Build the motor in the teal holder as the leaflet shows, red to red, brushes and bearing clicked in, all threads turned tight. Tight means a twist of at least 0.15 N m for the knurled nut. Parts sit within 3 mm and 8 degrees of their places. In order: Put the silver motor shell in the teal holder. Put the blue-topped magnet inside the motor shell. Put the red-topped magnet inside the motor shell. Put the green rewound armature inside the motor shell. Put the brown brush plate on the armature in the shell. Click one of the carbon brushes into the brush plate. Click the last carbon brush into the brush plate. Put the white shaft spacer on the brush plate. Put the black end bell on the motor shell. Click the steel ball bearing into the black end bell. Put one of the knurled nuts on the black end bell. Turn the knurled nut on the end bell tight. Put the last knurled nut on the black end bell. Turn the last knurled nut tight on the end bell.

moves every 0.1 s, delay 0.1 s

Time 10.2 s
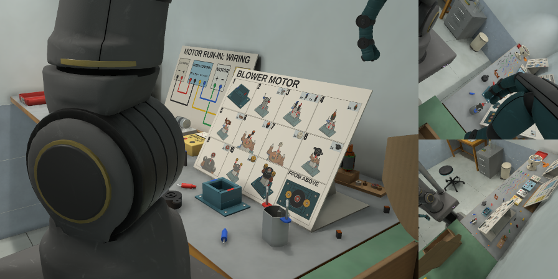C517 R548509352500600500429500570056t513505605i518573605m503574605e492464328

R484509535500477500500
R486518536500477501500
R489528536501477501500
R491536536501477500500
R492542537501478500500
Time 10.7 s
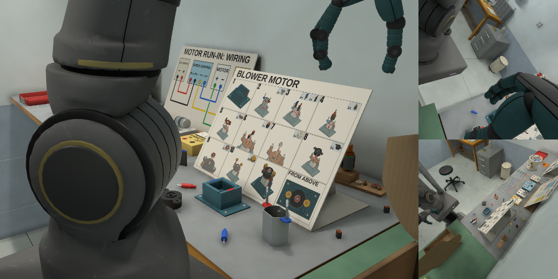C517 R542514366500600500409500541056t513505605i518573605m503574605e495465330

R492547538500478500500e530510506
R492549538500479500500e534514508
R492550538500479500500
R492550538501480499500
R492551538501480499500
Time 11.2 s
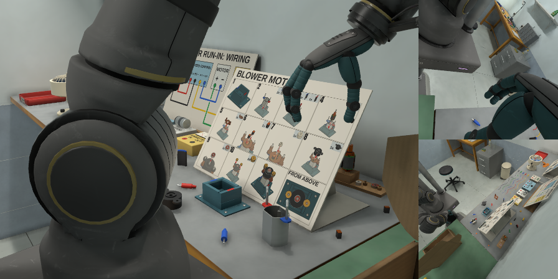C517 R538534382499600499400499509056t513505605i518573605m503573605e508470333

R493551538501480500500
R493550538501480500500
R493549537500480500500
R493547535501481499500
R493542531501483499500
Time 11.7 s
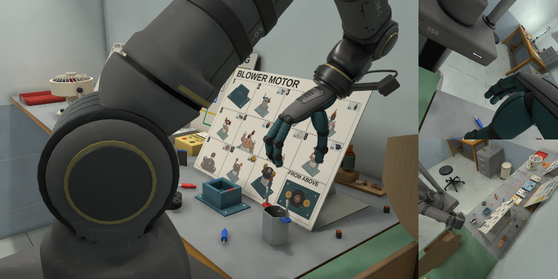C517 R535557399499600500402499479056t513505605i518573605m503573605e523482345

R494535526501486499500
R496527520500489499500
R497521515500492500500
R499512509500495500500
hold
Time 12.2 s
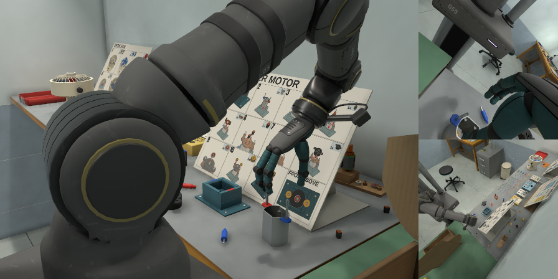C517 R532572410500600499409500459056t513505605i518573605m503573605e527494358

hold
hold
hold
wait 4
R498503505
R495508509501500500500
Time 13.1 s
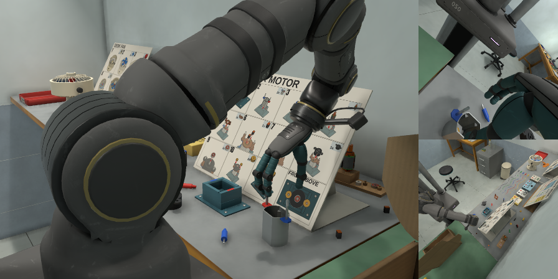C517 R532573411500600500410500457056t513505605i518573605m503573605e527496359

R495515510
R496519506
R499522502
R500523500
R500522500
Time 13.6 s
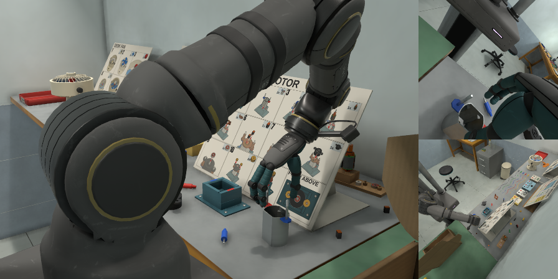C517 R531580414500600500410500457056t513505605i518573605m503573605e528500362

R500522500
R500519500
R501515500
R501508500
R500504499
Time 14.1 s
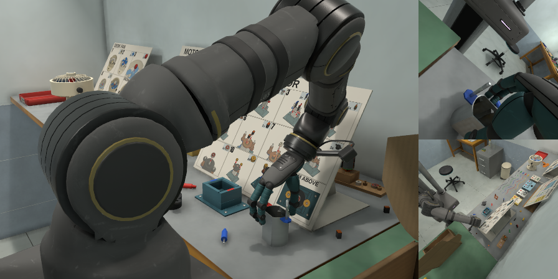C517 R531589414500600500410500457056t513505605i518573605m503573605e529504364

hold
hold
R501499500
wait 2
Rt500502500i500497500m500497500
Rt500504500i500495500m500495500
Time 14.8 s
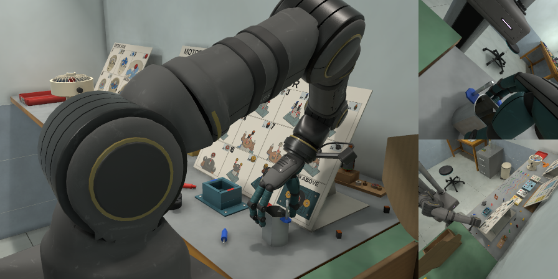C517 R531589414500600500410500457056t513505605i518573605m503573605e529505364

Ri500495500m500495500
Rt500504500i500495500m500495500
Rt500504500i500495500m500495500
Rt500504500i500495500m500495500
Rt500504500i500495500m500495500
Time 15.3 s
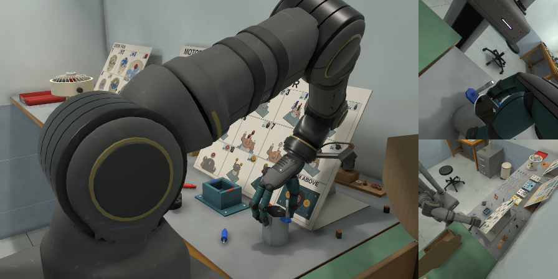C517 R531589414500600500410500457042t513511605i518565605m504566605e529505364

Rt500504500i500495500m500495500
Rt500504500i500495500m500494500
Rt500501500i500499500m500499500
Rt500507499i500496499m500498499
Rt501514497i500493498m500497498
Rt501517496i500490497m500495498
Rt501516497
Rt501517497i499488498m500493499
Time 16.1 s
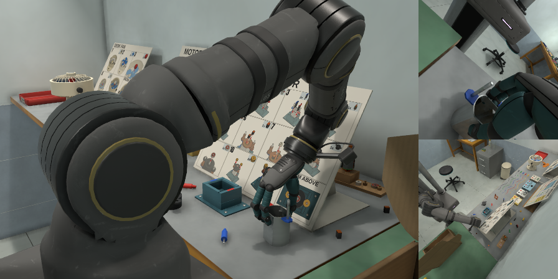C517 R531589414500600500410500457033t513515604i518561605m503561605e529505364

Rm500493498
R500498499
R500492500
R500485500
R500480500
R500479499
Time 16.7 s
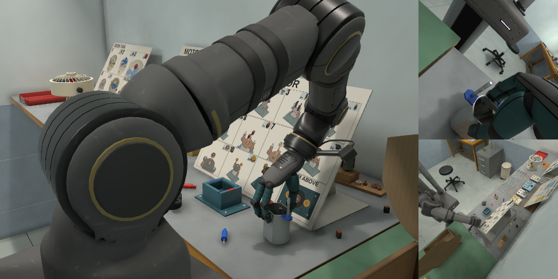C517 R531587415500600501410500457033t513515605i517560606m503560605e529504364

R501484499
hold
hold
R500499500
hold
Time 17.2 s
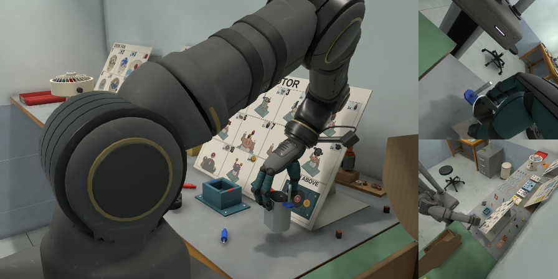C517 R531582414500600501410500457033t513515605i517560606m503560605e528501362

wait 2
R498494504500508500500
R495489508500515500500
R492486512500521500500
R491488513500523500500
R493490512500523500500
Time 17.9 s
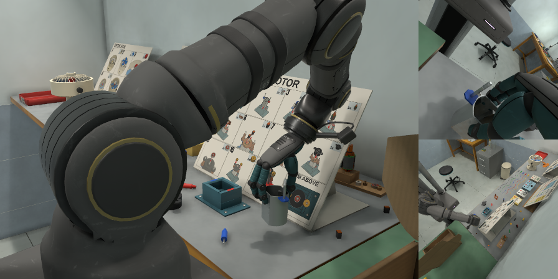C517 R529579417500600500405500470033t513515605i517560606m503560605e528499361

R494493510500523500500
R495495509500523501500
R494497509500524501500
R495498509500524500500
R494498510500523500500t500517496i500489497
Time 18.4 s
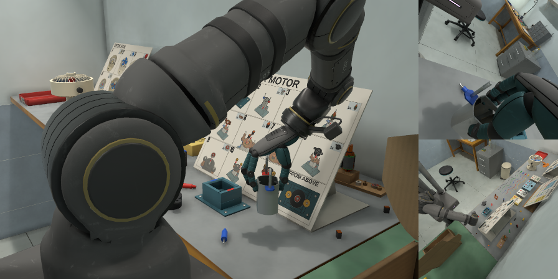C517 R526577422500600500400500505033t513515605i517560606m503560605e528495358

R494499510500523500500
R494499510500523500500
R494499510500523500500
R494499510500523500500
R494499510500523501500
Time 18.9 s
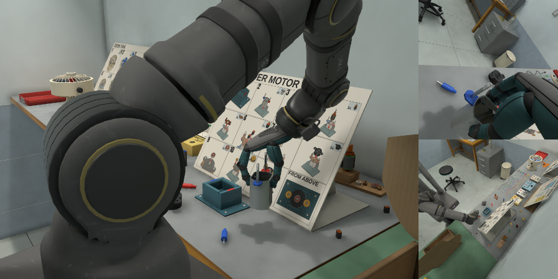C517 R524576426500600499408501539033t512514604i517560605m503560605e526491355

R494499510500523501500
R494499510501523500500
R494499510501523500500
R494499510500523500500
R494499510500523500500
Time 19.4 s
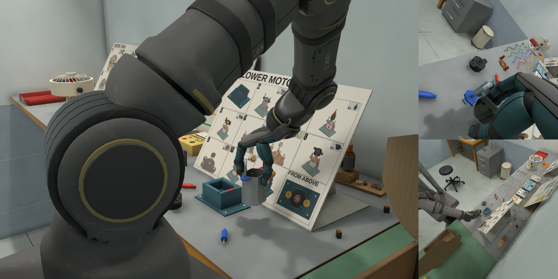C517 R521577431500600499427500568033t512514604i517560605m503560605e523486353

R494499511500523500500
R493499511500523500500
R494499510500523500500
R494499510500523500500
R494499510501523500500
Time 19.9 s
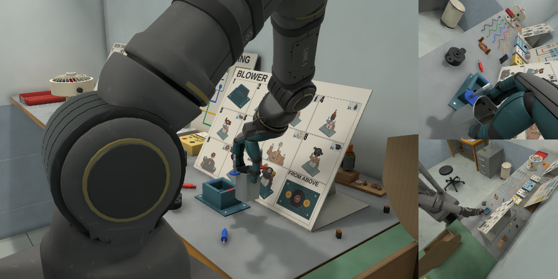C517 R518577436499600499455500589033t512514604i517560605m503560605e518482354

R493499510501523500500
R494499510500523500500
R493498510500523500500
R494499511500523500500
R493499510500523500500t502518497m500495499
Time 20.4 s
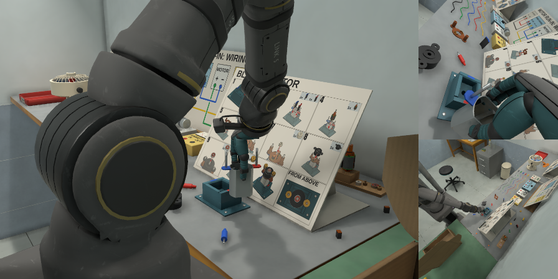C517 R515577440499600500488500599033t512514604i517560605m503560605e510478357

R494499510500523500500
R494499510500523500500
R494499510500524500500
R494499511500523499500
R494498511500523499500
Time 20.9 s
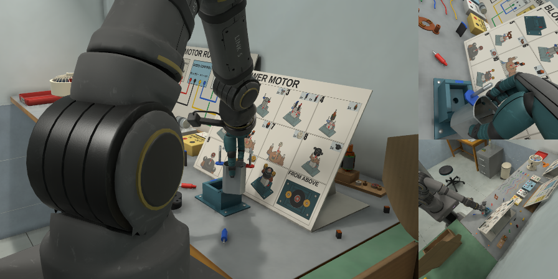C517 R512577445498600500523501597033t512515605i517560605m503561605e494476364

R494498511500523499500
R494498510500523499500
R494498511501523499500
R494498511501524499500
R495498511500524499500
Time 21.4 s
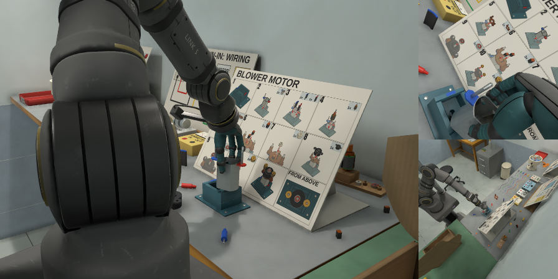C517 R509577449498600500555501584033t512515605i517560605m503561605e468481372

R494498511500523499500e447543510
R494498510500522499500
R495499507500515499500
R498499503
hold
